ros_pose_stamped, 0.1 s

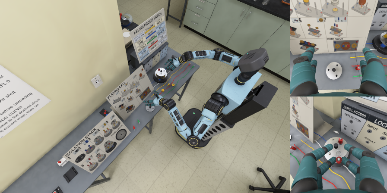R 592 55 1010, 56 50 -66, 67 -74 0, 26, tips 19 -21 131, 19 21 131, -19 14 129, -19 -13 129. L 479 401 1008, 79 0 -62, 0 -100 0, 112, tips 19 66 131, 19 -66 131, -19 -66 131, -19 66 131. Base. Camera 147 805 2067, 32 -32 -89, -72 -69 -1
right_pose: {position: {x: 0.5922, y: 0.0550, z: 1.0097}, orientation: {x: -0.850, y: -0.327, z: -0.387, w: 0.146}}
right_gripper: {position: 0.0261}
right_thumb: {thumb_x: 0.0186, thumb_y: -0.0210, thumb_z: 0.1310}
right_index: {index_x: 0.0186, index_y: 0.0213, index_z: 0.1313}
right_middle: {middle_x: -0.0186, middle_y: 0.0136, middle_z: 0.1295}
right_ring: {ring_x: -0.0186, ring_y: -0.0132, ring_z: 0.1292}
left_pose: {position: {x: 0.4789, y: 0.4008, z: 1.0082}, orientation: {x: -0.899, y: 0.001, z: -0.439, w: 0.000}}
left_gripper: {position: 0.1117}
left_thumb: {thumb_x: 0.0186, thumb_y: 0.0661, thumb_z: 0.1311}
left_index: {index_x: 0.0186, index_y: -0.0661, index_z: 0.1311}
left_middle: {middle_x: -0.0186, middle_y: -0.0661, middle_z: 0.1310}
left_ring: {ring_x: -0.0186, ring_y: 0.0661, ring_z: 0.1310}
base: {forward: 0.0000, left: 0.0000, turn_left: 0.000}

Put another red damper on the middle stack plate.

right_pose: {position: {x: 0.6064, y: 0.0685, z: 1.0066}, orientation: {x: -0.850, y: -0.327, z: -0.387, w: 0.146}}
right_gripper: {position: 0.0263}
right_thumb: {thumb_x: 0.0186, thumb_y: -0.0211, thumb_z: 0.1311}
right_index: {index_x: 0.0186, index_y: 0.0215, index_z: 0.1314}
right_middle: {middle_x: -0.0186, middle_y: 0.0000, middle_z: 0.1237}
right_ring: {ring_x: -0.0186, ring_y: 0.0003, ring_z: 0.1235}
left_pose: {position: {x: 0.4791, y: 0.4009, z: 1.0081}, orientation: {x: -0.898, y: 0.001, z: -0.439, w: 0.000}}
left_index: {index_x: 0.0186, index_y: -0.0662, index_z: 0.1310}
left_middle: {middle_x: -0.0186, middle_y: -0.0662, middle_z: 0.1310}
base: {forward: 0.0001, left: 0.0000, turn_left: 0.000}
